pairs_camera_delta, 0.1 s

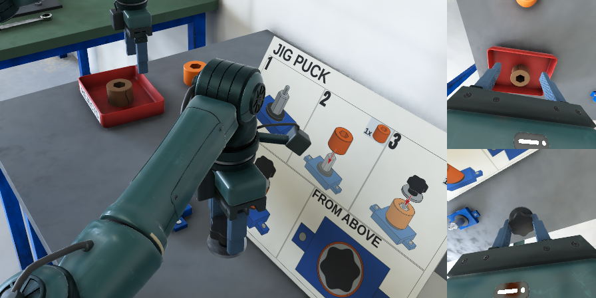R 4 106 742, -1 81 59, 42 54 -73, 41. L -187 -196 1241, -1 81 59, 38 55 -74, 82. Base. Camera 1520, 2 -81 -59

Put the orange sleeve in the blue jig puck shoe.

R: position x=+0 y=+0 z=+0 grip=-10 | L: position x=+39 y=-12 z=+22 rotation rx=+0.4 ry=-8.2 rz=-5.9 grip=+2 | base forward=+0 left=+0 turn_left=+0.0
